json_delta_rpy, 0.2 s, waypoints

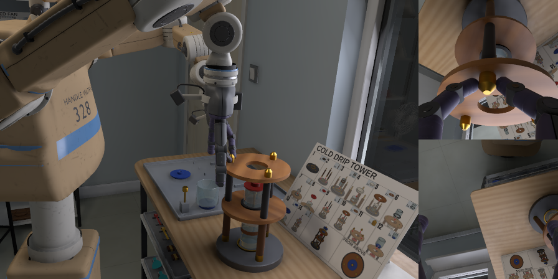R 366 -184 410, 0 0 -100, 0 100 0, 126, tips 0 -74 146, 0 74 147. L 451 139 297, 34 -22 -91, 48 88 -3, 17, tips 0 16 147, 0 -18 148. Base. Camera 274 -857 687, 11 94 -33, 99 -10 5

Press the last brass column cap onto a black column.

{"right": {"position": {"x": -0.1, "y": -0.2, "z": 0.1}, "index": {"index_x": 0.0, "index_y": -0.1, "index_z": 0.0}}, "left": {"position": {"x": 0.2, "y": -0.4, "z": -4.6}, "grip": 0.01, "thumb": {"thumb_x": 0.0, "thumb_y": -2.5, "thumb_z": 0.0}, "index": {"index_x": 0.0, "index_y": 3.6, "index_z": -0.5}}}
